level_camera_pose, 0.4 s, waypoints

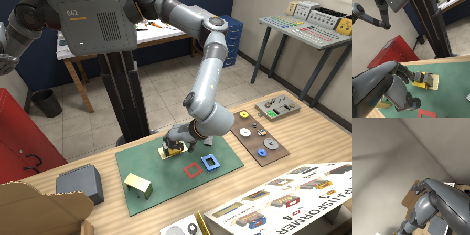R -437 225 371, 86 13 -50, -52 19 -83, 96, tips 17 -13 122, 29 106 123, 6 107 125, -18 107 121. L 2 543 393, -2 100 0, 92 2 -39, 49, tips 17 -14 123, 27 -80 125, 6 -80 124, -13 -40 67. Base. Camera 637, -2 71 70, 100 3 0
R391556343586513450448519417096t500500500i500500500m500500500r500500500 L500636348498600500592502461049t500500500i500500500m500500500r500500500 B500500500

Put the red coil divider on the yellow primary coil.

L506637342498600500600502505050t500501500i500501500
